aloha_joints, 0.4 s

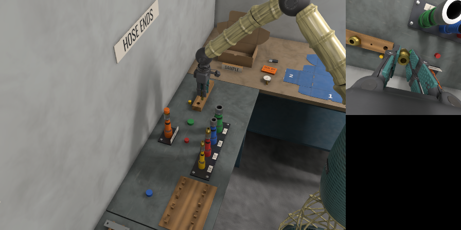R joints 138 24 -3 94 -22 -43 6, 769 -457 208, 0 0 -100, 14 99 0, 24. Torso joints 714. Base. Camera 555 838 1388, 20 -66 -72, -97 -25 -4
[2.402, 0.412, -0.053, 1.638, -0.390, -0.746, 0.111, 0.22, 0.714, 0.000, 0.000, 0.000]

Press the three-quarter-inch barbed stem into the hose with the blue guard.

[2.525, 0.321, -0.037, 1.788, -0.350, -0.741, 0.188, 0.00, 0.714, 0.000, 0.000, 0.000]
